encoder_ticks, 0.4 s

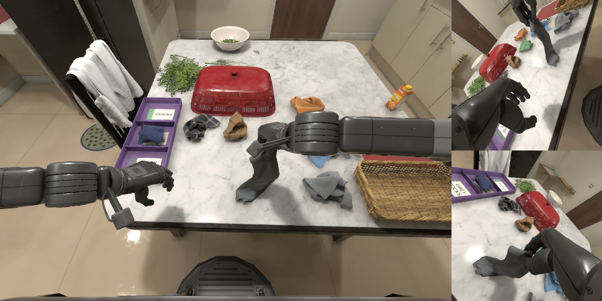R joints 83 48 -93 131 45 -74 73, 399 -109 192, 0 0 -100, 96 29 0, 0, tips 14 43 122, 18 59 126, 4 56 125, -12 51 122, -28 53 109. L joints 98 71 -124 143 39 -44 51, 302 179 146, 0 0 -100, -77 64 0, 40, tips 15 -19 124, 21 -74 125, 4 -74 125, -13 -75 121, -28 -77 110. Torso joints 320. Base. Head 0 52. Camera 77 1 643, 60 0 -80, 0 -100 0
2996,2589,992,3538,2558,1204,2879,0,14,43,122,18,59,126,4,56,125,-12,51,122,-28,53,109,3159,2858,638,3676,2489,1545,2632,40,15,-19,124,21,-74,125,4,-74,125,-13,-75,121,-28,-77,110,320,0,0,2048,2049,2639

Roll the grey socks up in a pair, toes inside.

2976,2591,966,3492,2524,1245,2876,0,19,68,110,19,40,118,4,48,121,-12,51,122,-28,53,109,3159,2858,638,3676,2489,1545,2631,40,15,-19,124,21,-75,125,4,-74,125,-13,-75,121,-28,-77,110,320,0,0,2048,2047,2638
